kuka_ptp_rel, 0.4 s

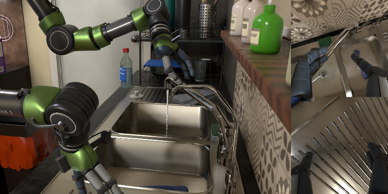R joints 8 12 79 24 -110 25, 558 -230 42, 34 7 -94, 79 -56 24, 126, tips 0 -75 146, 12 74 147, -12 74 147. L joints 2 26 86 42 -96 64, 714 151 233, 56 -9 -83, -35 -93 -14, 55, tips 0 37 146, 12 -36 147, -12 -35 147. Torso joints 816. Camera 755 -736 441, -17 94 -30, 98 18 0

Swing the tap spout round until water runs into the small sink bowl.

R: PTP_REL {A1 0.01, A2 -0.03, A3 0.06, A4 0.00, A5 -0.02, A6 0.00}
L: PTP_REL {A1 2.77, A2 3.04, A3 -4.98, A4 -5.27, A5 -9.44, A6 -13.35}
L: GRIP(55.2)
